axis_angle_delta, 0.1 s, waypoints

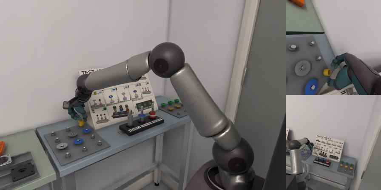R 700 129 39, 7 -33 -94, 98 21 0, 39, tips 15 20 124, 24 74 125, 6 75 125, -10 41 66, -21 39 60. Base. Camera -28 547 428, 61 -73 -32, -76 -64 3

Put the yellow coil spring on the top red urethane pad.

position: 0.0 0.0 -1.8; gripper: 3.5; thumb: 0.0 0.3 0.0; index: 0.0 -0.1 0.0; middle: 0.0 -0.2 0.0; ring: 0.0 0.0 -0.1; little: 0.0 0.0 -0.1
base: 0.0 0.0 0.0
